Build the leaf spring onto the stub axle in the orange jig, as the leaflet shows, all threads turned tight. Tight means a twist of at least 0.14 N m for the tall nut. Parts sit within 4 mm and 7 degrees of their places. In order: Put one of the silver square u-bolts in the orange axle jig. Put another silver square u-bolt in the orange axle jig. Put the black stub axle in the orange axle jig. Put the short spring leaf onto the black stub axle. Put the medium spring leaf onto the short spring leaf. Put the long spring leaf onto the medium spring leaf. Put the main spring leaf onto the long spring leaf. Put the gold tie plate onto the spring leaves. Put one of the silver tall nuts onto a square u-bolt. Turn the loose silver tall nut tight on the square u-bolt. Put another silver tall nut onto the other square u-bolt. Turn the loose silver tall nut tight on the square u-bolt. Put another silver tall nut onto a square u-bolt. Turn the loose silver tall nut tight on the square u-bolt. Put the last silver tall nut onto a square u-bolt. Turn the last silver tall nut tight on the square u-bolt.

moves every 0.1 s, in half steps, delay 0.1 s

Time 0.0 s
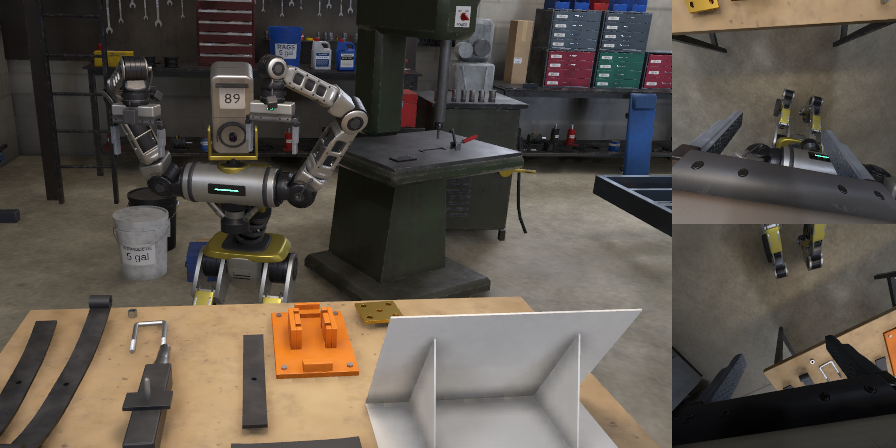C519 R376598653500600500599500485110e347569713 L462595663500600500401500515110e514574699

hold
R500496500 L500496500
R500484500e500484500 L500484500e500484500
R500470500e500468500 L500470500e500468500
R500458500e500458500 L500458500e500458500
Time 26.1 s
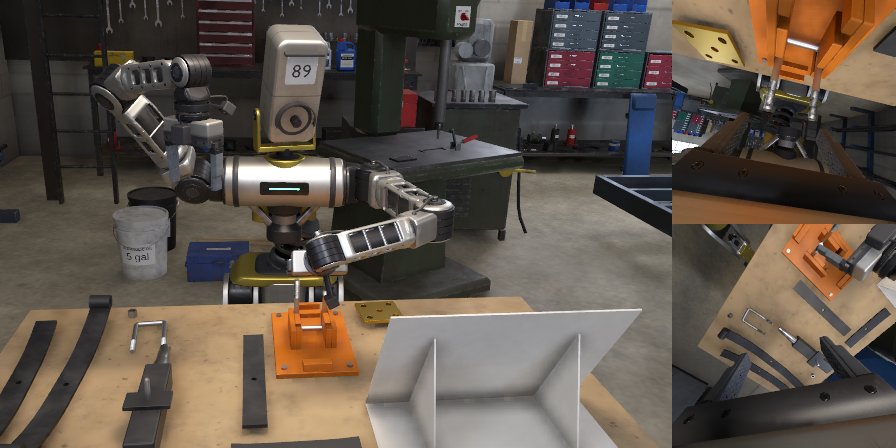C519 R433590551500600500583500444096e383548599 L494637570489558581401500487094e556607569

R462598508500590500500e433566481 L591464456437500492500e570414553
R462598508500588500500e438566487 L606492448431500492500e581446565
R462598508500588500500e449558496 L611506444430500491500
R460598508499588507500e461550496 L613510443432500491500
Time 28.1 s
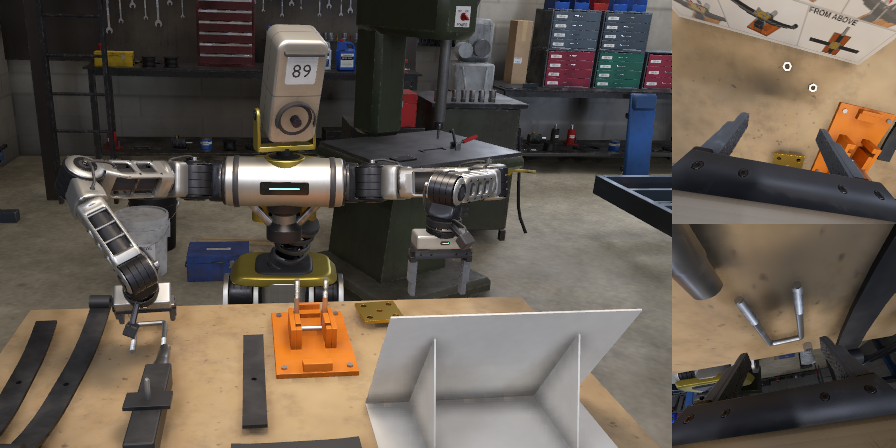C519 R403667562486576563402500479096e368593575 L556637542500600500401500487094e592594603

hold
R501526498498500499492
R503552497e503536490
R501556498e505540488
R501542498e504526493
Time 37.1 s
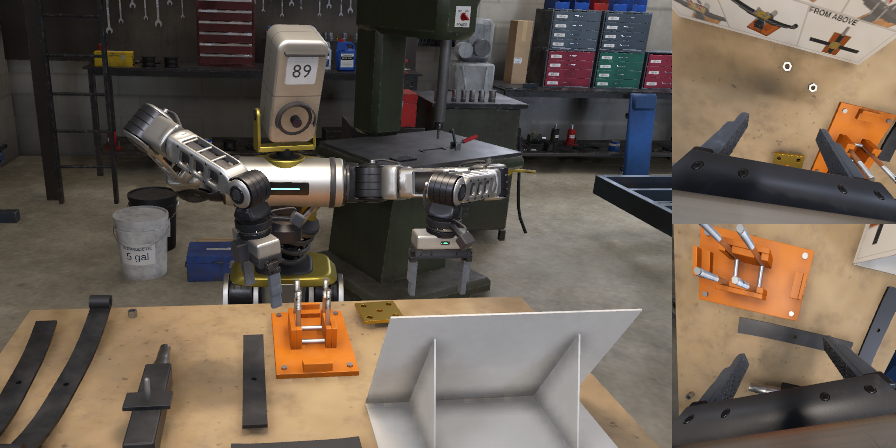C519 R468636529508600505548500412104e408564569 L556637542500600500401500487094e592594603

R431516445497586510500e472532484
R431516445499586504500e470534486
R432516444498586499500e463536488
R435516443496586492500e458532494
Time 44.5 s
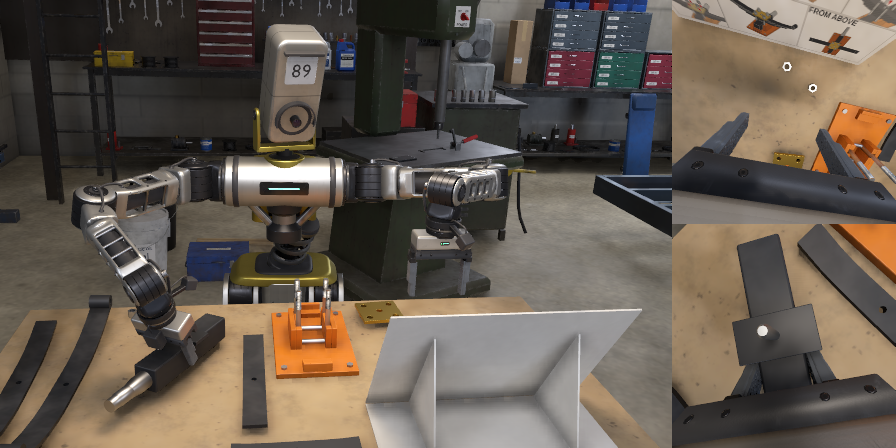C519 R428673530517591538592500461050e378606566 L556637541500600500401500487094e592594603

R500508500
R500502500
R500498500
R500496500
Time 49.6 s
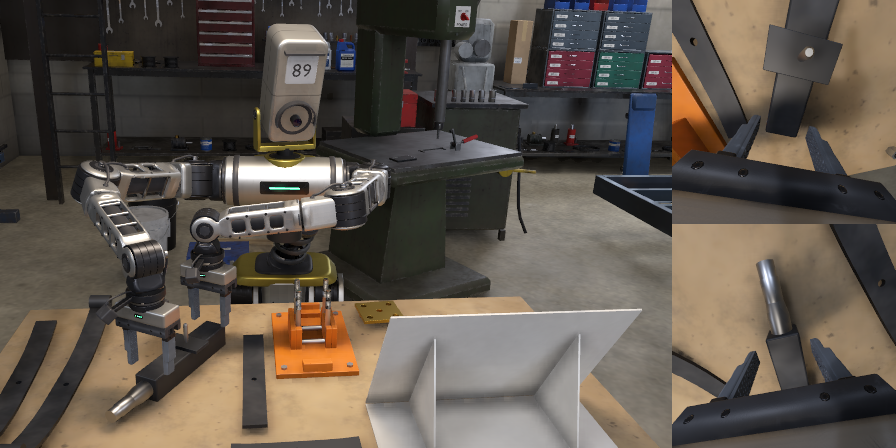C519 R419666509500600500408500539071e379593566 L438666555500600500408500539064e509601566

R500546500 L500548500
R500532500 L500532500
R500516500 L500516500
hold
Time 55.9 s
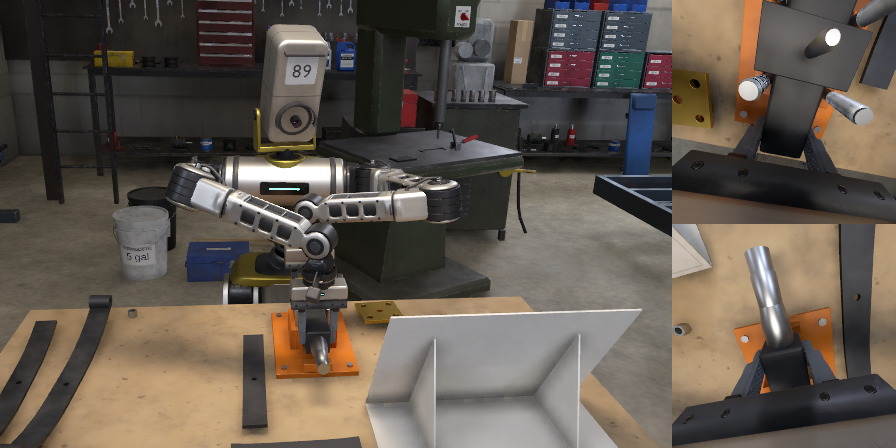C519 R497664536500600500401500487050e430590558 L490664585500600500401500487050e559597571

R499510502 L500512500
R499510502 L500510500
R499508502 L500508500
R499508502 L499506502
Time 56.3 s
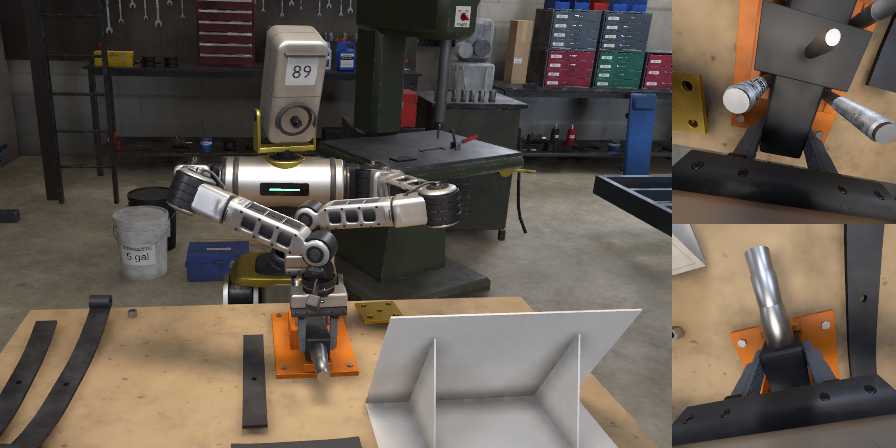C519 R497668536500600500401500487050e431592558 L490668585500600500401500487050e559599571

R499504502 L500504500
L500500500
R499502502 L500500500
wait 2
R499508502500500500514 L500506500500502500514
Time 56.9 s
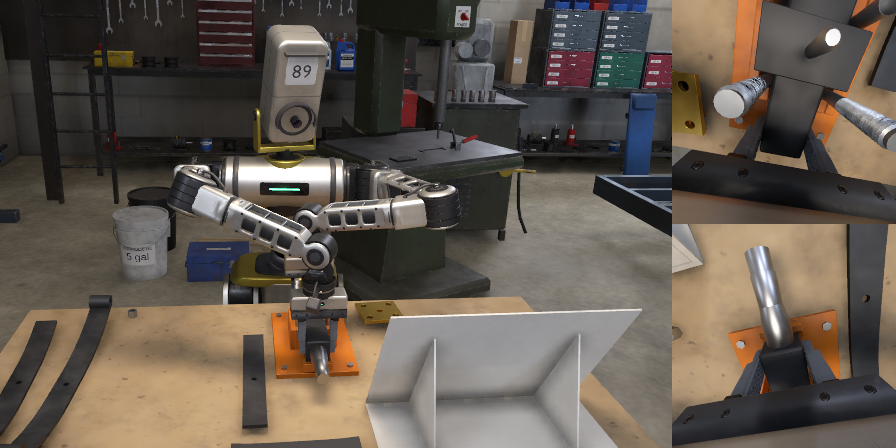C519 R497669536500600499401500486050e431593557 L490669585500600499401500486050e559600570

hold
hold
hold
R498486499 L502486501
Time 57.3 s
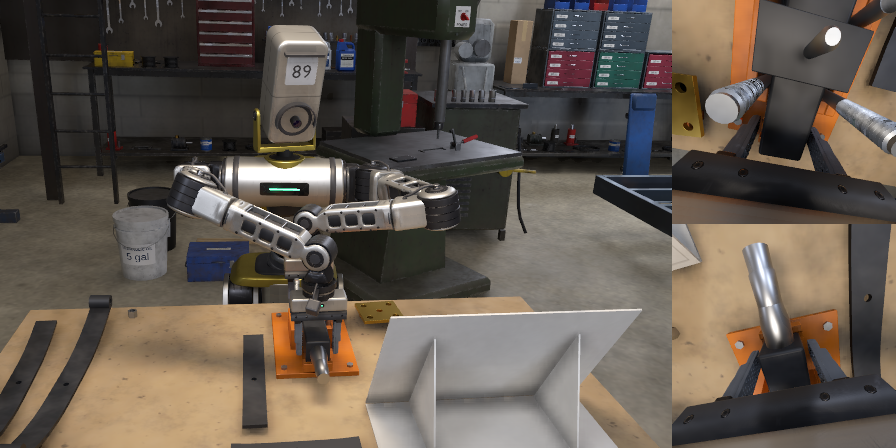C519 R497670536500600500401500486064e431594557 L490670585500600499401500487064e559601570

R500462500 L502460501
R494434501 L500428500
R482410500 L500398500
R452410499500496500500 L500382500
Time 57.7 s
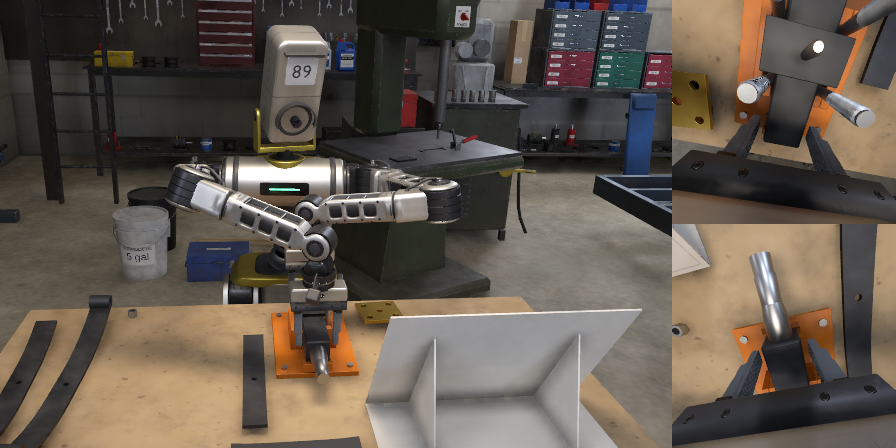C519 R496663536500600499401500486064e429590558 L490662585500600499401500487064e560596571

R418428499500494500500 L500380500e508432522
R392452498500492500500 L499400502e505442519
R380466497502492501500 L497434500
R376476498502492501500 L500466500
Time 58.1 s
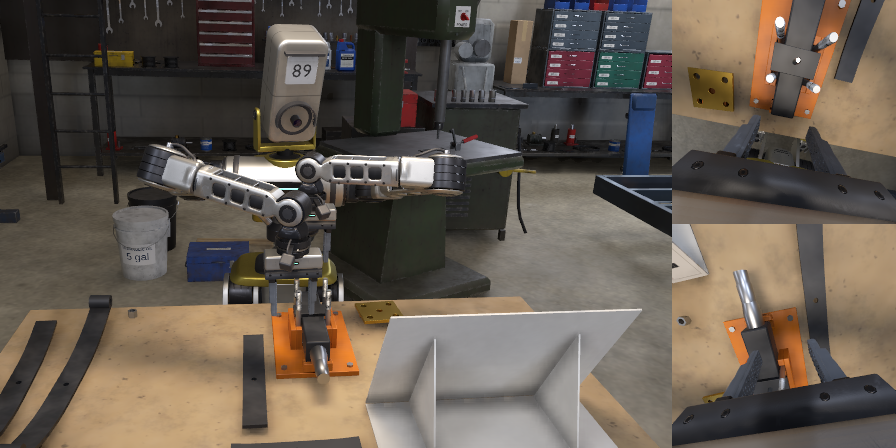C519 R481647536501600499402501483064e413580560 L490638585500600499401500487064e562583576

R376478498502492501500
R376480498502490501500e394494539
R375480497502490501500e399498546
R375482497502492501500e402506551
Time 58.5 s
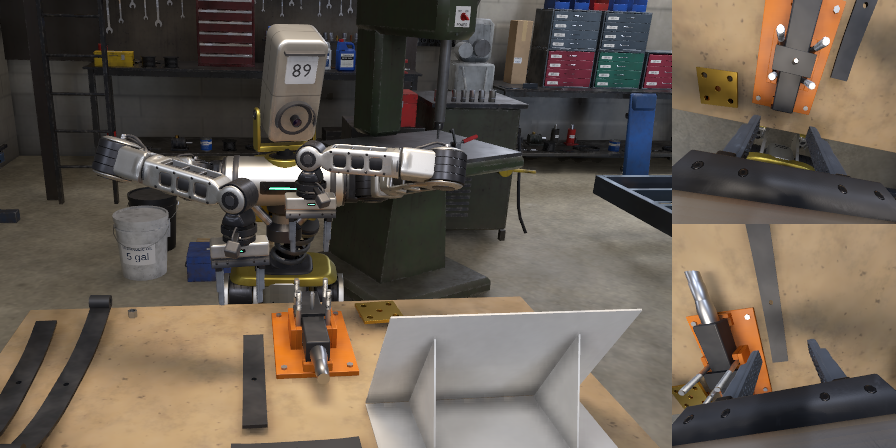C519 R455642535501600499403500476064e389578566 L490633585500600499401500487064e562581577

R376480498502492501500e410512555
R376480498502492501500e417516559
R376480498500492503500e424520559
R375480497499492502500e433522561
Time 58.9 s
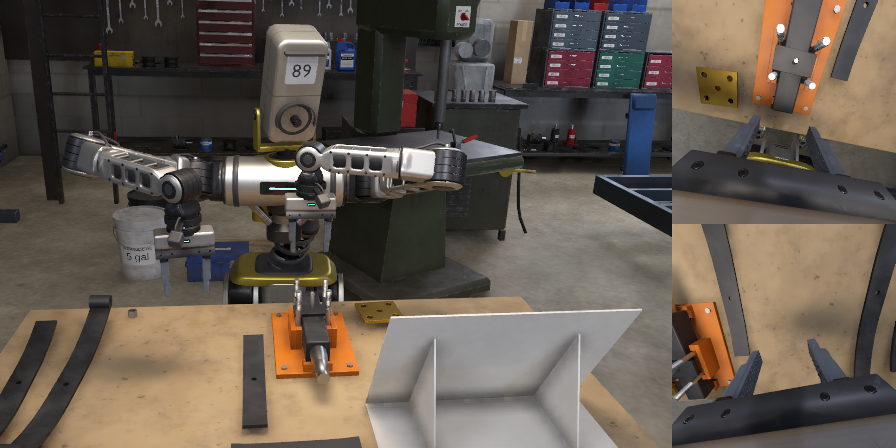C519 R428638535501600500405501470064e370581578 L490634585500600499401500487064e562581577

R376480498500492500500e442522561
R379484498502492501500
R385486498500492503500
R402494499500492503500
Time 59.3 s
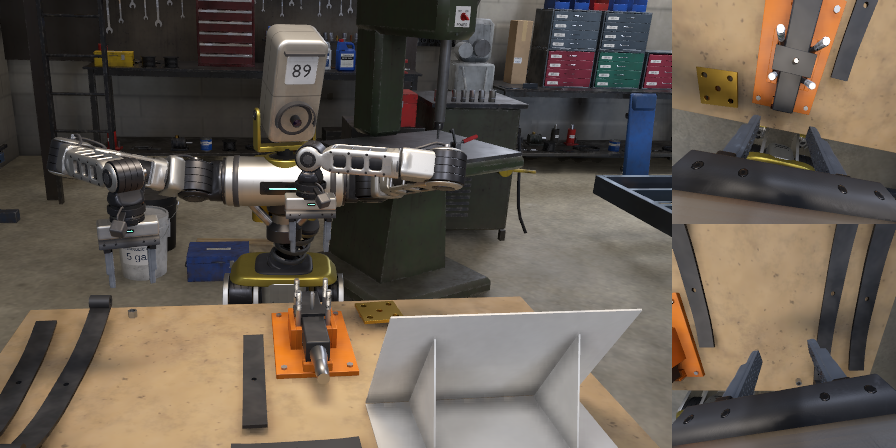C519 R402634535501600499407501464064e356586591 L490633585500600499401500487064e562581577

R428502499
R457508498502498501500
R483506499
hold
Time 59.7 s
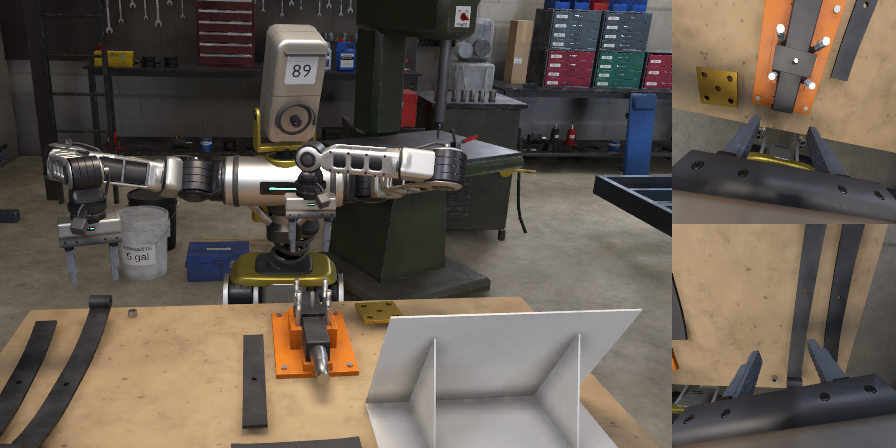C519 R386633534500600500408500461064e352590597 L490634585500600499401500487064e562581577

hold
hold
B499500505
B498500513
B497500522
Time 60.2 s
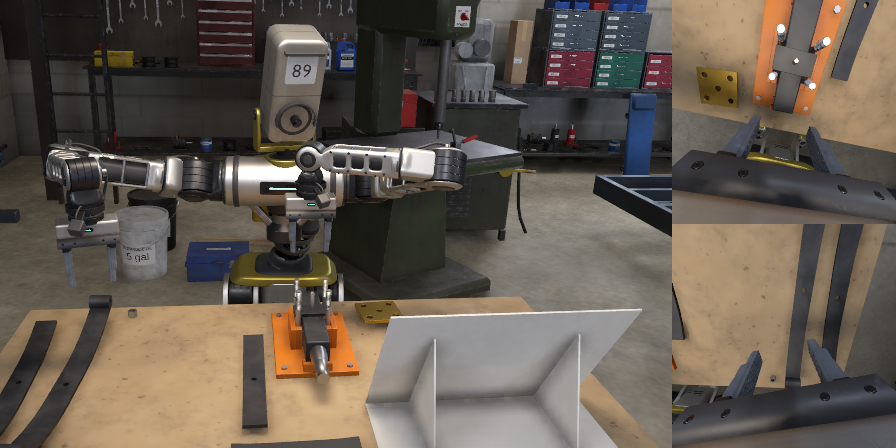C519 R386634534500600500408500460064e352590597 L490634585500600499401500487064e562581577

R501498498 B496500531
B495500540
R503500500 B493500548
R503500500 B492499555
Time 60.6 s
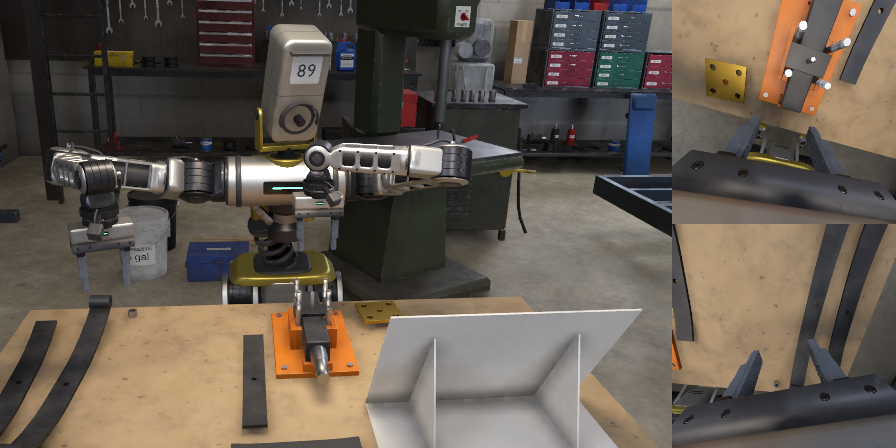C519 R396634529500600500412500453064e356590588 L495634589500600499402500478064e567581587

B491499562
L500500500500498500500 B490499568
B490500573
R502500501 L502500501 B489500577
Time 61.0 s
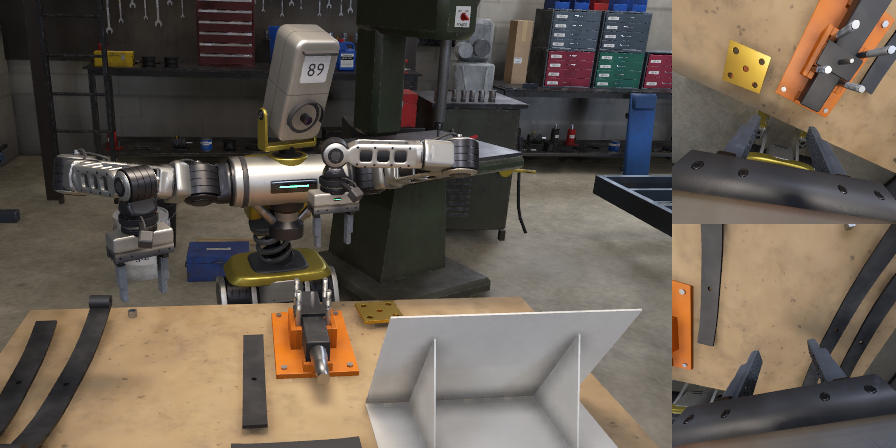C519 R418634521500600500422500438064e368590572 L504634598500600500408500461064e576581609

B489499580
B488499583
R500500500498498499500 B488499584
B488499584
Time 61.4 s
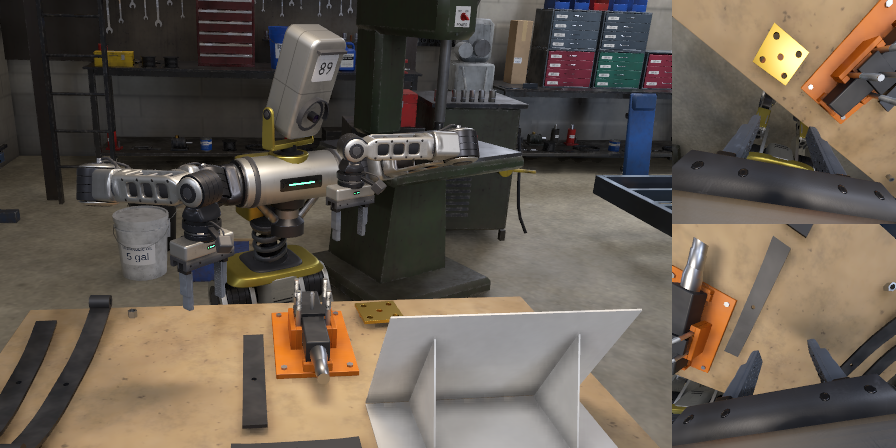C519 R448634516500600500439500421064e388590554 L514634612500600500420500440064e581581639

B489499582
B489499580
B489499577
B490499574
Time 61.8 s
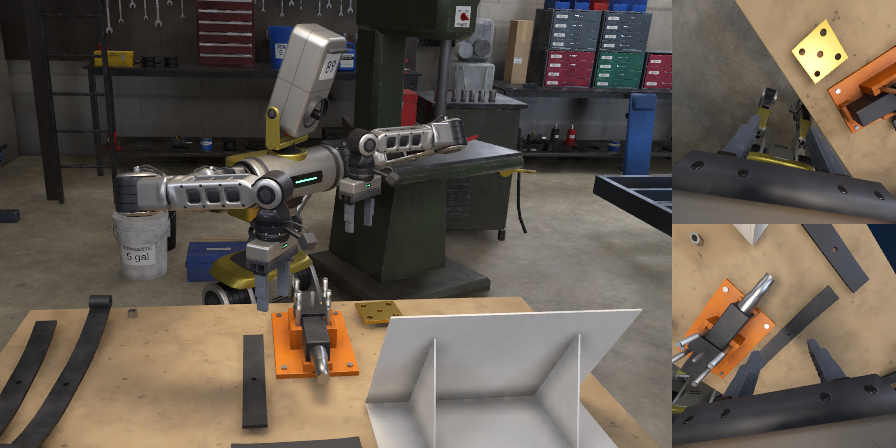C519 R479634519500600500461500408064e411590542 L520634628500600500437500422064e578581671

B491499568
B491500562
R498500499 B492500556
B493500549
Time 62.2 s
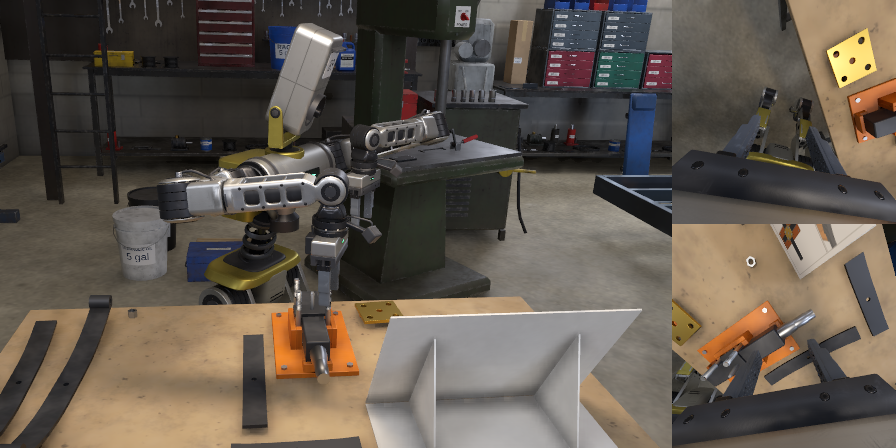C519 R504634528500600500480500402064e433590536 L522634643501600500454500411064e570581696

B495500540
B496500531
R498500499500502500500 B497500523
B498500514
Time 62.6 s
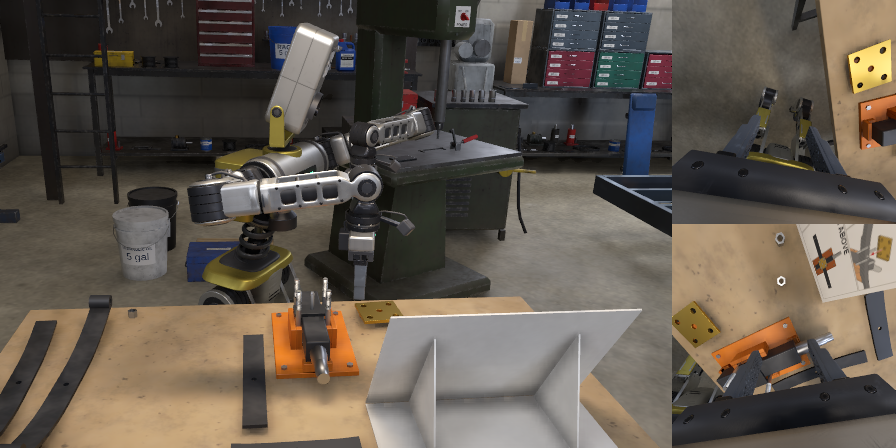C519 R518634535500600500492500400064e447590534 L522634652501600500466500406064e563581711

R497500497 L500500497500502500500
hold
hold
hold
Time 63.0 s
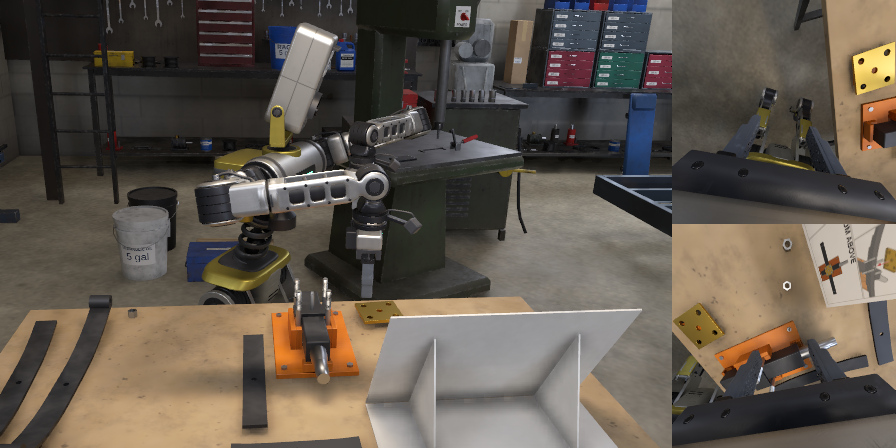C519 R520634537500600500494500400064e449590534 L522634653501600500467500406064e561581713

R480510486500498500503
R457520470500496500500
R433532452500496500500
R421538439500494500500
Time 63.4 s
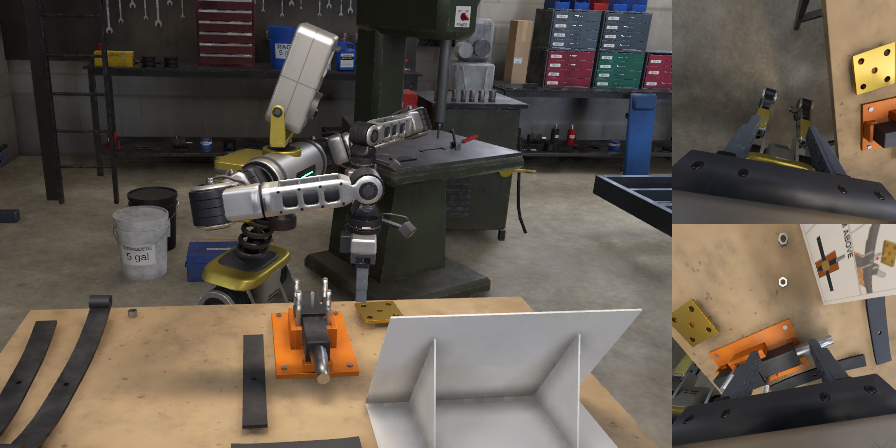C519 R516636534501600500495500400067e445593534 L522634653501600500467500406064e561581713

R417542428500492500500
R421544423500492500500
R427546416499492502500
R435548409499492502500
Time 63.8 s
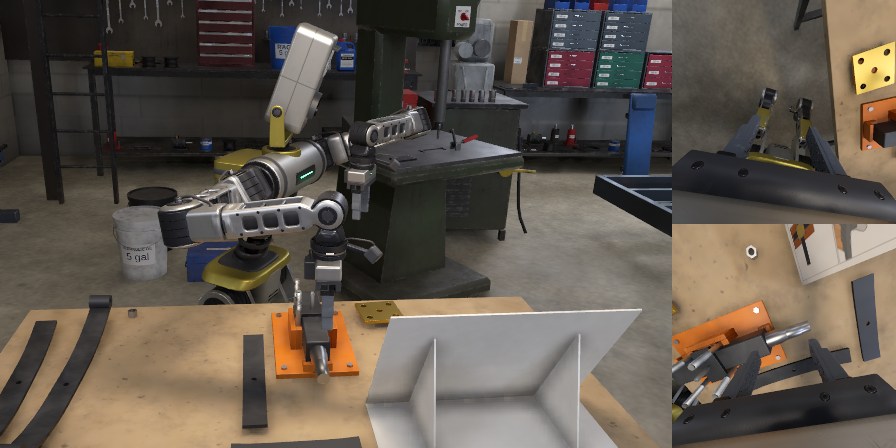C519 R499644519501600500501500400067e430603535 L521634653501600500467500406064e561581713

R449548402500492500500
R464548397500492500500
R484546391499492502500
R503544390499494502500
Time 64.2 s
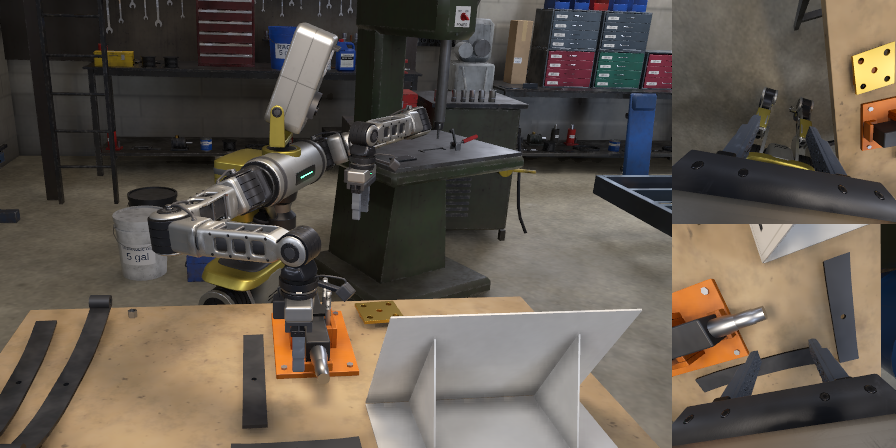C519 R488655499501600501506501400067e426606536 L521634653501600500467500406064e561581713

R512542398499494502500e591472485
R513540409497494500500e600480487
R513532428
R511532449498496499500
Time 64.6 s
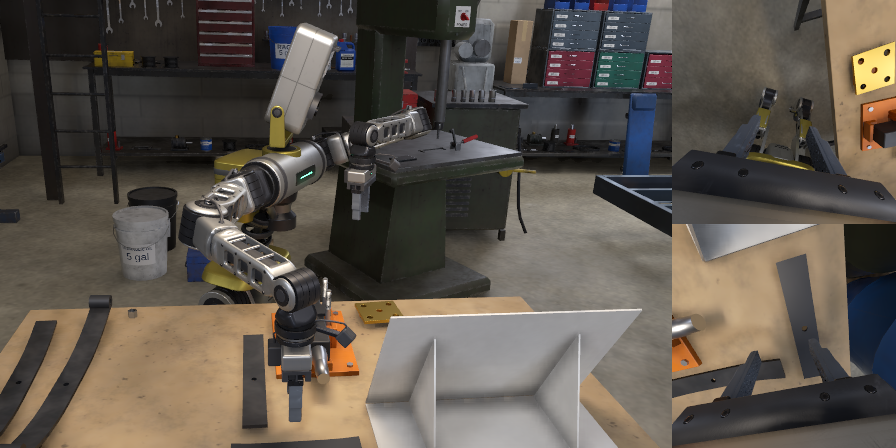C519 R489664477499600501511501401067e444601533 L522634653501600500467500406064e561581713

R509522471
hold
R504500498
hold
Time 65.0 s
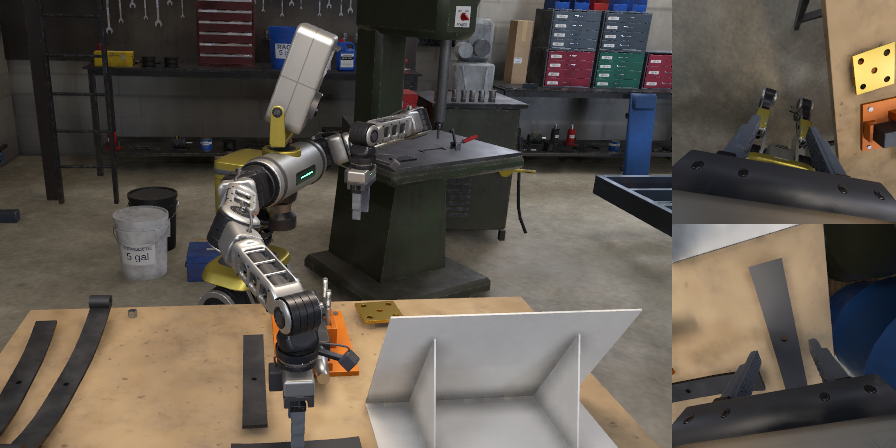C519 R490669470500600501513501401067e456604533 L522634653501600500467500406064e561581713

R501502498500500500491
R501520498
R503544500
R503554500497500500500
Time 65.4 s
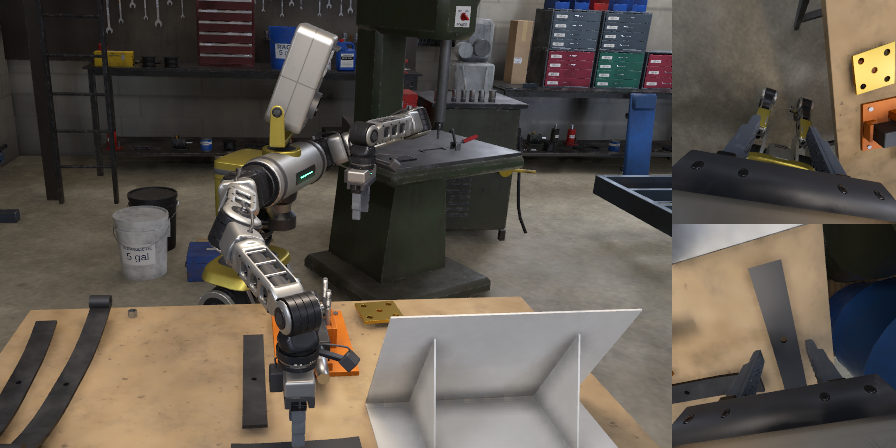C519 R490670470500600500513500401058e456604533 L522634653501600500467500406064e561581713

R500548500
R500528500
R500510500
hold
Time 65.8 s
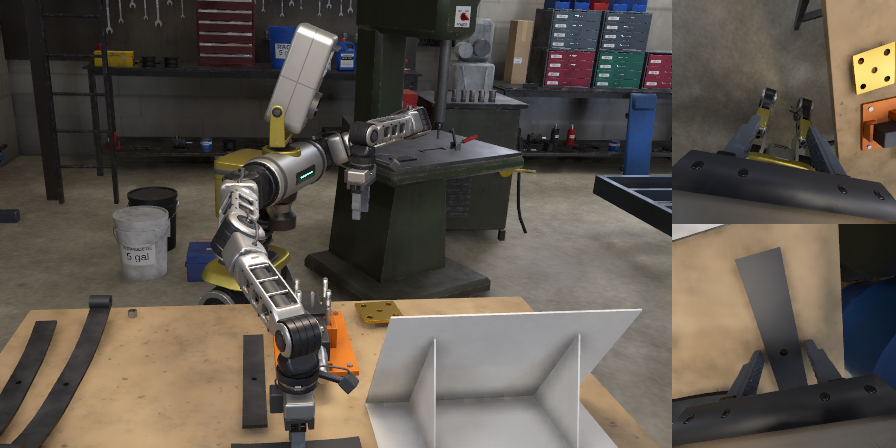C519 R490679470500600499513499401058e458609533 L521634653501600500467500406064e561581713

R500500500500500500460
R500500500500500500460
R500500500500500500490
R500500500500500500490
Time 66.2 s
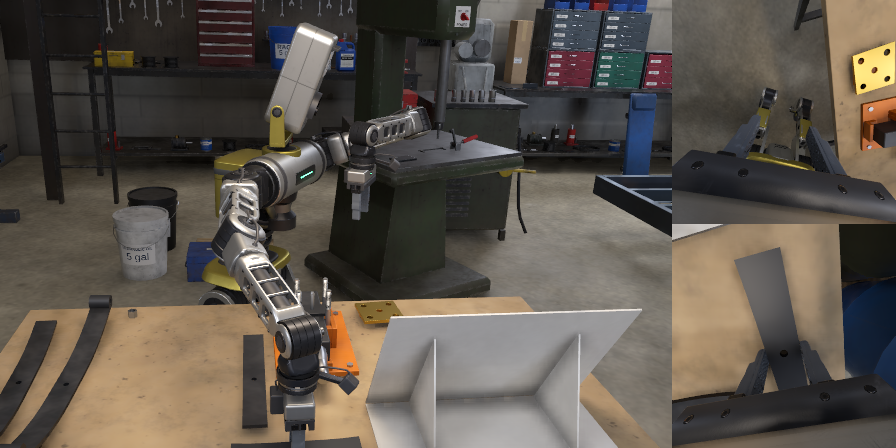C519 R490680470500600499513499401044e458609533 L522634653501600500467500406064e561581713

R500500500500500500490
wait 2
R500478500
R499450504
R492420519
R484402538
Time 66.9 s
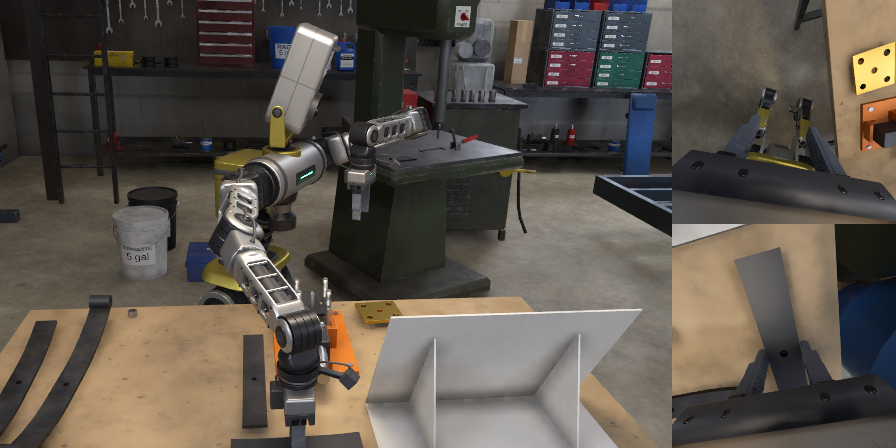C519 R490675470500600499513499401044e456606533 L522634653501600500467500406064e561581713

R474408559
R469424575
R463440589
R459448599503500500500
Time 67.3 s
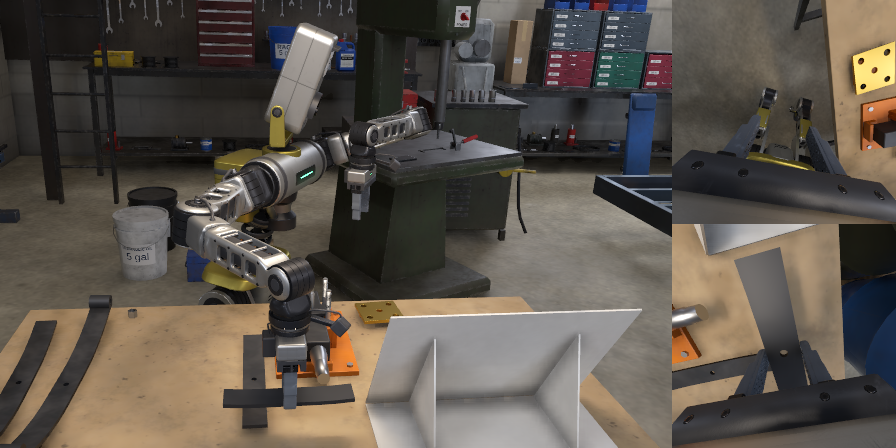C519 R485658482500600499513499401044e435602534 L522634653500600500467500406064e561581713

R460456607
R465460611
R476462613
R488460615
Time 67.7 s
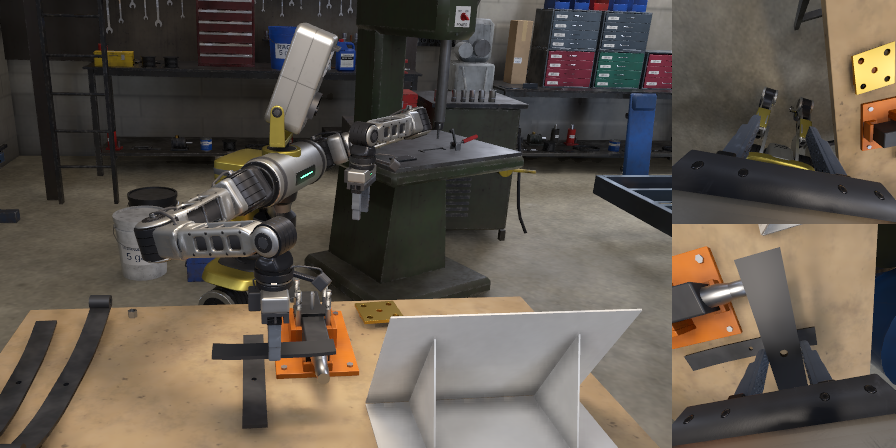C519 R477648503500600499513499401044e417612540 L522634653500600500467500406064e561581713

R502460616e477500512
R516460615e490480502
R529462612e506472492
R541464610e529470480
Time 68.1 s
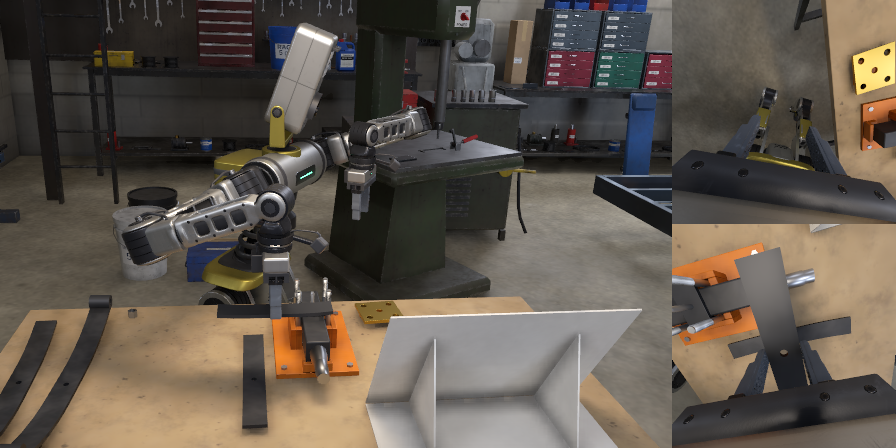C519 R477641527500600499513499401044e412613543 L521634653501600500467500406064e561581713

R550468609e547470474
R555476609
R553494602
R548518592
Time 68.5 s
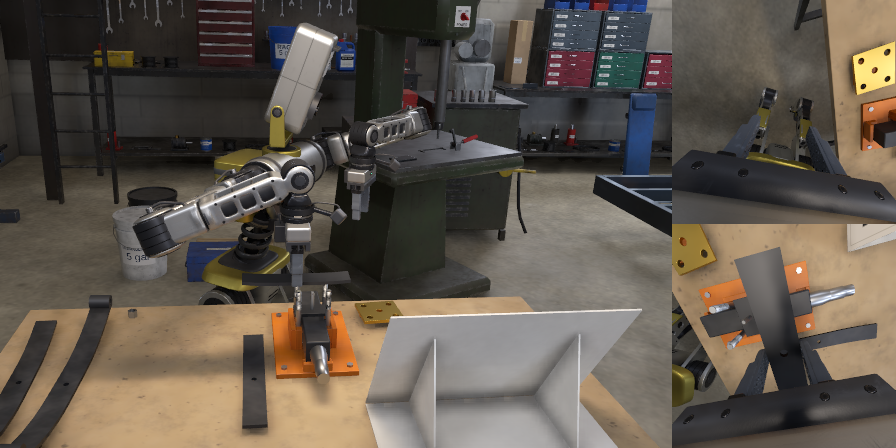C519 R486634550500600499513499401044e421607538 L522634653501600500467500406064e561581713

R533536564
R517542533
R505530512
hold
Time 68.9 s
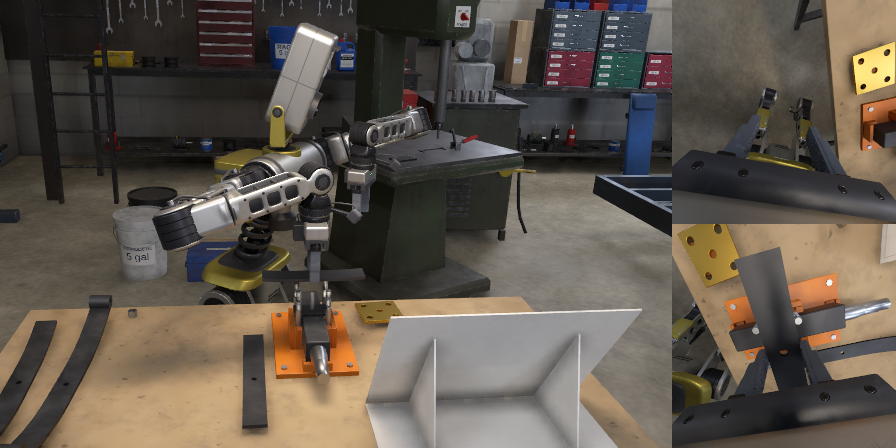C519 R493641563500600499513499401044e429603535 L522634653501600500467500406064e561581713

hold
hold
R499502502
R496506502
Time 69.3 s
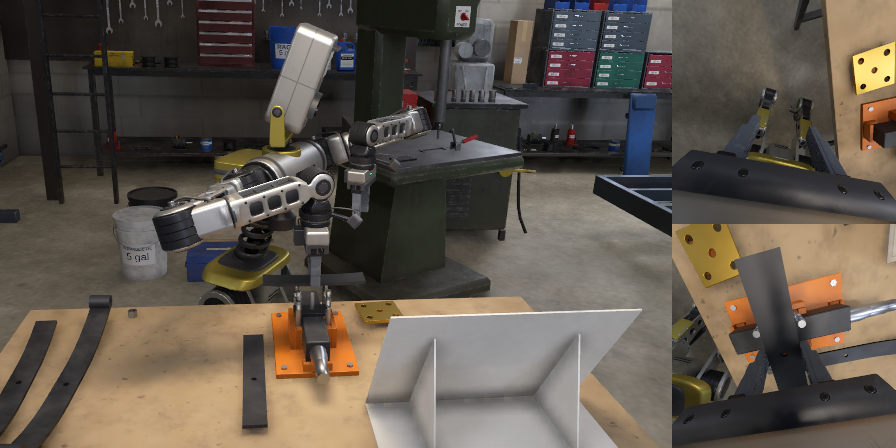C519 R493643564500600500513500401044e429604535 L522634653501600500467500406064e561581713

R497510500
R498512499
R500516500
R499516502
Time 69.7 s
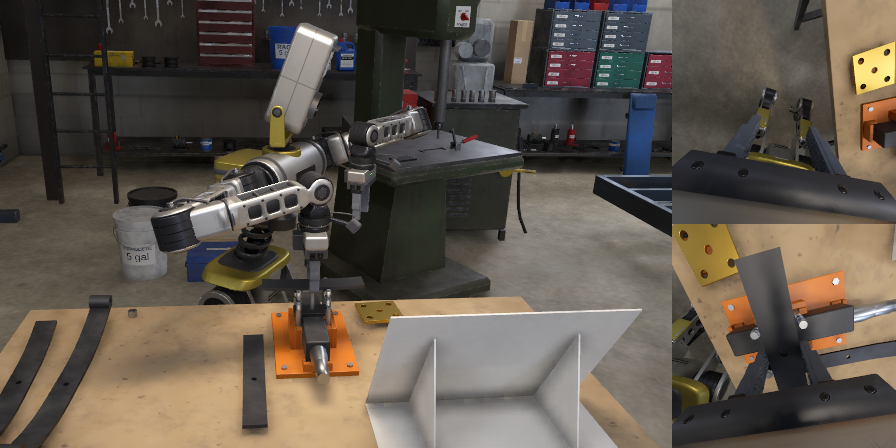C519 R493646564500600500513500401044e428604536 L522634653501600500467500406064e561581713

R499516502
R500516500
R500518500
R500520500
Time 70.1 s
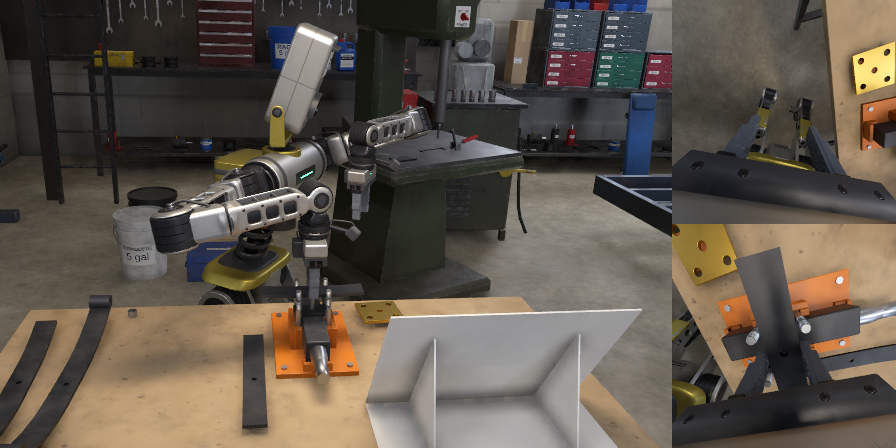C519 R493650564500600500513500401044e427605536 L522634653501600500467500406064e561581713

R499522502
R500524500
R500524500
R500522500
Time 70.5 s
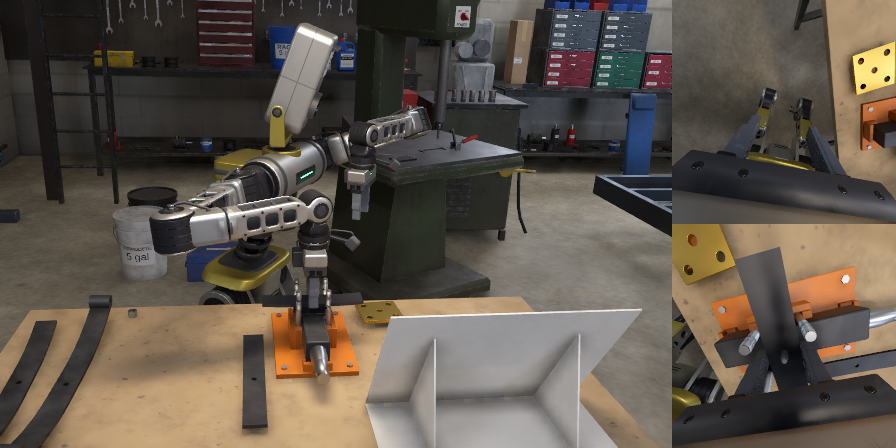C519 R493656564500600500513500401044e427606536 L522634653501600500467500406064e561581713

R500518500
R500512500
hold
hold
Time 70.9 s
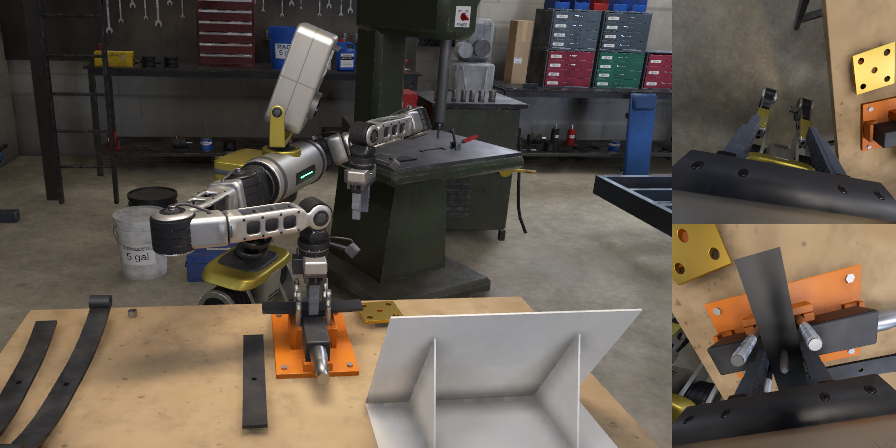C519 R493659564500600499513499401044e426606536 L522634653501600500467500406064e561581713

hold
R500498500500500500500
hold
hold
hold
R500496500
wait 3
R500500500500500500514
hold
hold
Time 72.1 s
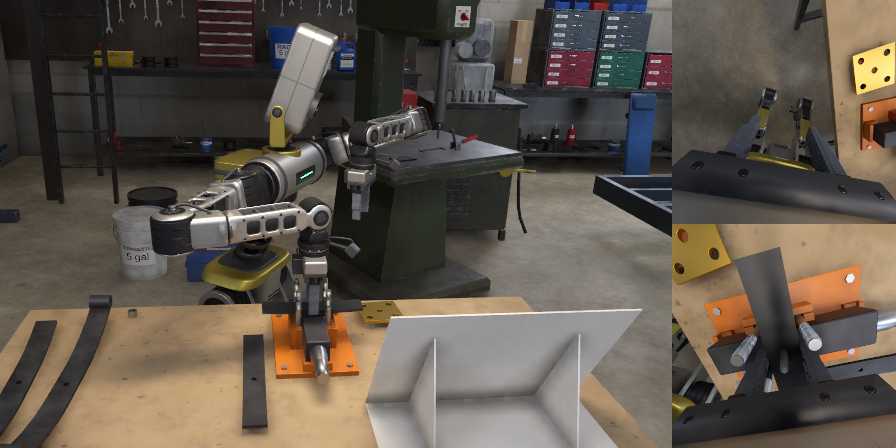C519 R493659564500600499513499401055e426606536 L522634653501600500467500406064e561581713

hold
R500496500
R499480502
R499460502
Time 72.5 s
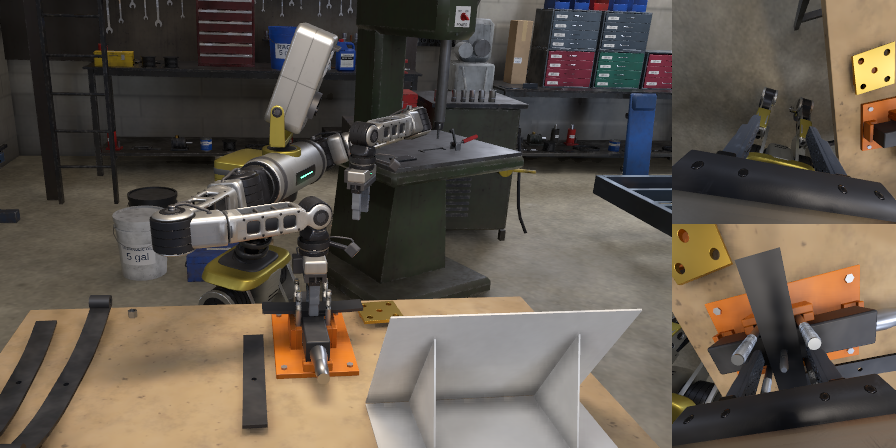C519 R493658564500600499513499401058e426606536 L522634653501600500467500406064e561581713

R500434500
R503414500
R502406501
R499414502
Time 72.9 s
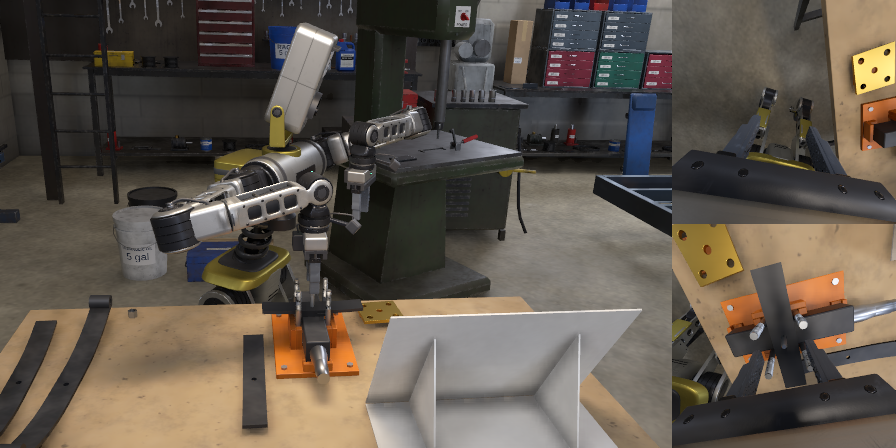C519 R493643564500600499513499401058e428605536 L522634653501600500467500406064e561581713

R500448500
R500480500
hold
hold
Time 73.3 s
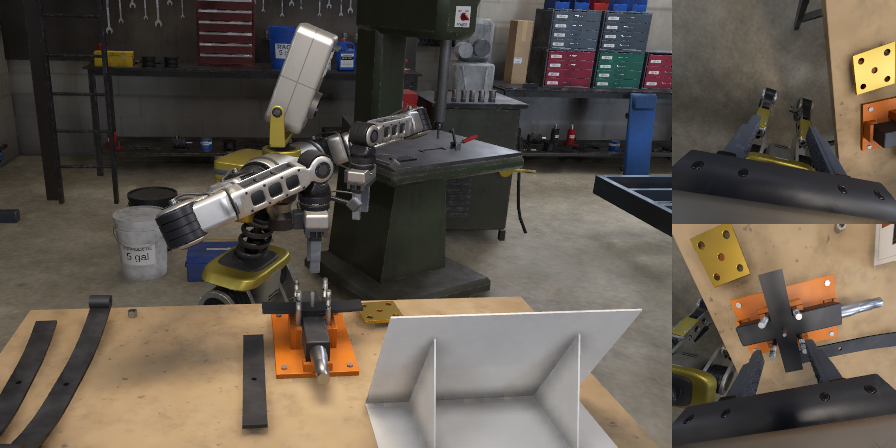C519 R493634564500600499513499401058e431602535 L522634653501600500467500406064e561581713

R500500500
B500500497
B501500488
B503500476
B504500463
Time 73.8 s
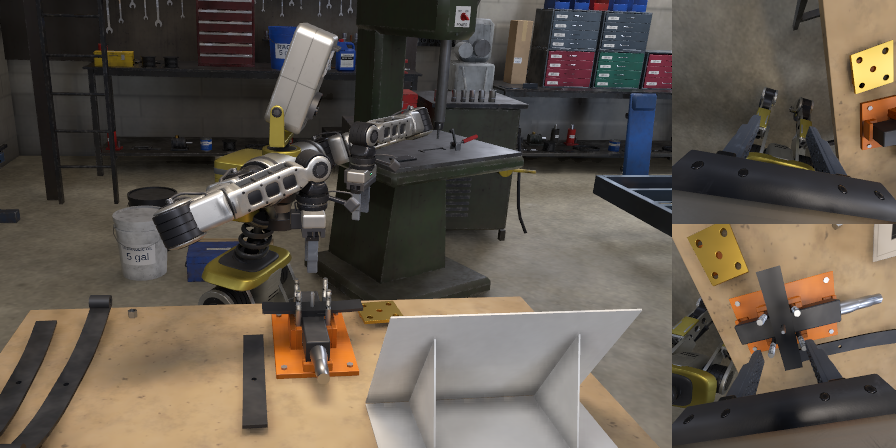C519 R491634563500600499511499401058e430602535 L522634652501600500465500406064e562581712

R498500499 B505500452
L498500499 B506500443
B508499435
B508499428
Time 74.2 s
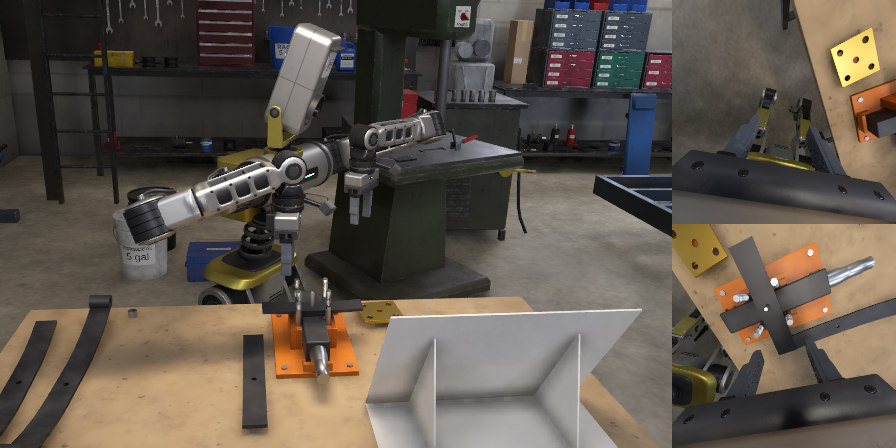C519 R477634558500600499496499400058e415602539 L521634641501600500452500413064e569581696

B509499424
B509500421
L500500500 B509500421
B508499423
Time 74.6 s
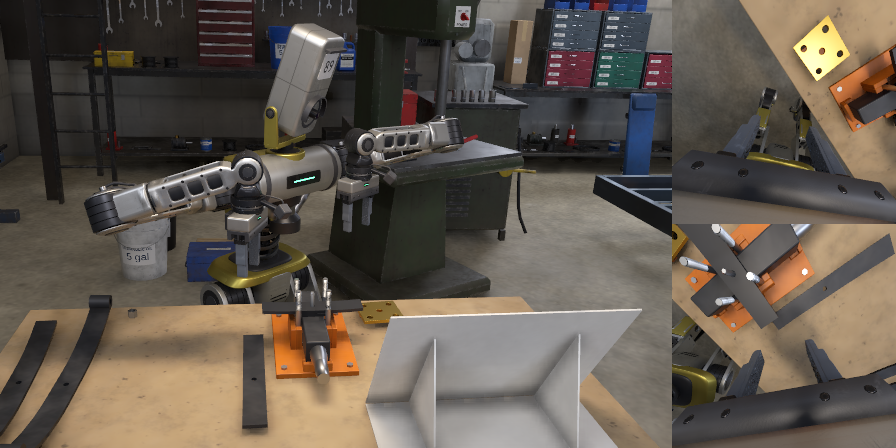C519 R457634555500600500473499404058e392602550 L518634626500600500433500426064e577581669

B508499426
B507499431
R500500500 B506500439
B506500449
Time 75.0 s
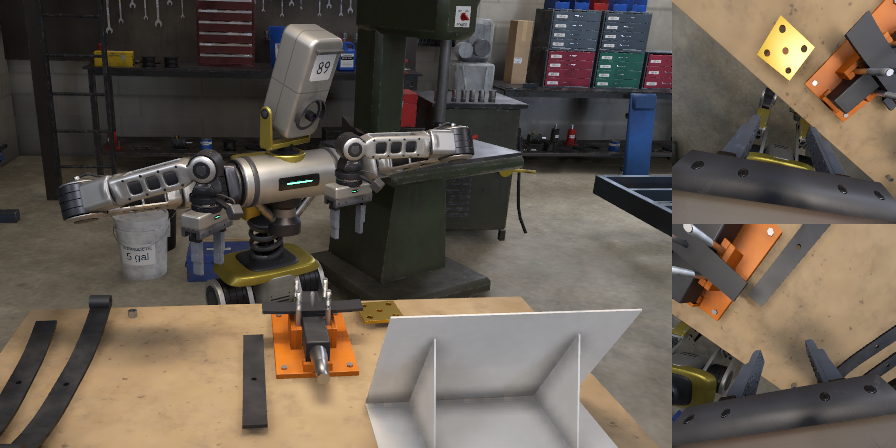C519 R436634556500600500453500411058e371602566 L511634612500600500419500442064e579581641

B505500459
B503500470
B502500481
R502500501 L502500501
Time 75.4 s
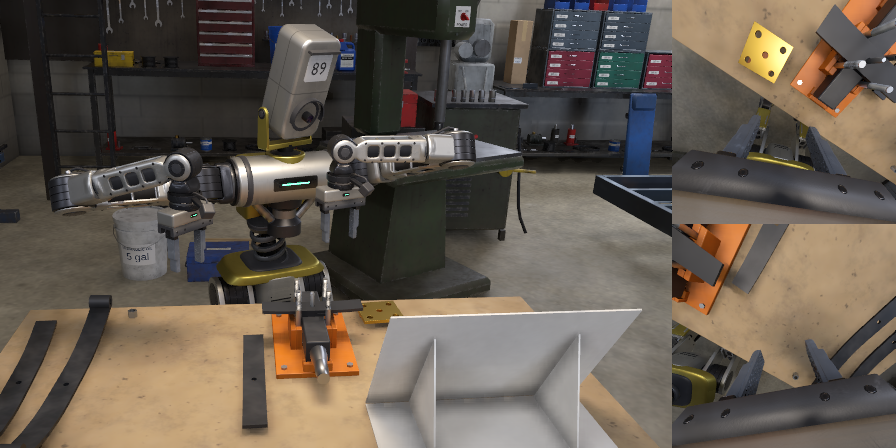C519 R426634559500600500444500417058e361602577 L507634606500600500413500451064e577581625

hold
R501500498
hold
hold
